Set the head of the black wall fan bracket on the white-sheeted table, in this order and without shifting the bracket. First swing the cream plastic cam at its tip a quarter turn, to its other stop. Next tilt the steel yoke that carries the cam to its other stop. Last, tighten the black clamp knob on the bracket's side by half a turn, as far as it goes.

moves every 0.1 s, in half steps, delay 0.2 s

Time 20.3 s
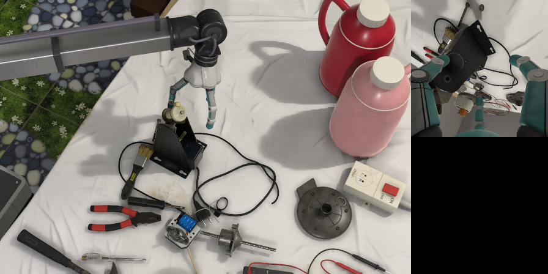C563 R503896470488590458599510494119t500432647i558533647m441533647e487841490

R507482498483500504500t500500499
R518484492487500502500t500498500
R526490486493500502500
R520500486500500500500
R510508492507500498500
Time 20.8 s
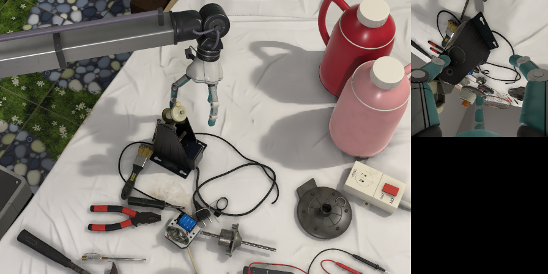C563 R505893469487585449599511493119t500433646i558533647m441533647e488841494

R501512496511500497500
R500512500511500497500
R497512503510498498500
R496510504508498497500
R493508505t500504501
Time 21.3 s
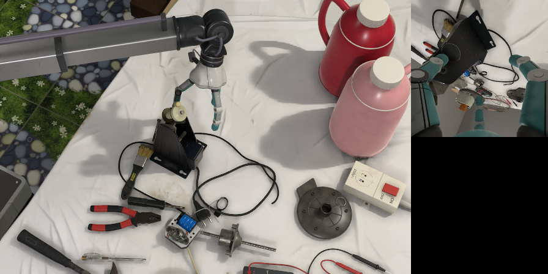C563 R507895467487588455599511494121t500429646i558533647m441533647e491840490

R495506503
R493506505t500505501
R493504505501502493500t500506501
R492504506t500506502
R493502505
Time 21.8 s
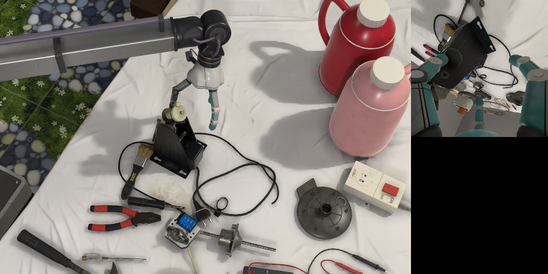C563 R505895469487589457599512495121t500430646i558533647m441533647e489841490

R493500502498500496500
R493494502493498499500
R499488501487498502500
R506484500485500502500
R515486492487500502500t500498499
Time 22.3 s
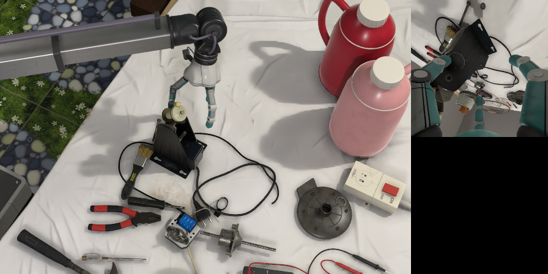C563 R503895470488588454599511494117t500435648i558533647m441533647e487841492

R522492487492500500500t500497499
R519496488
R510500495
R503500500
hold
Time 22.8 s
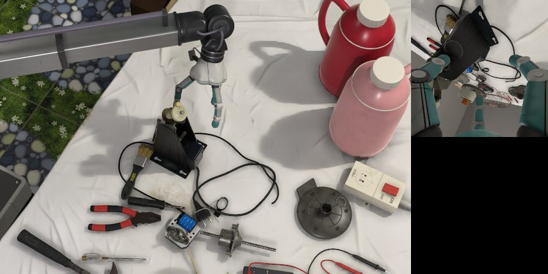C563 R507893467486584448599512493119t500433647i558533647m441533647e491841494

hold
hold
R500504497504500498500
R498508496511500497500
R497516497518500495500
R497520503521500495500
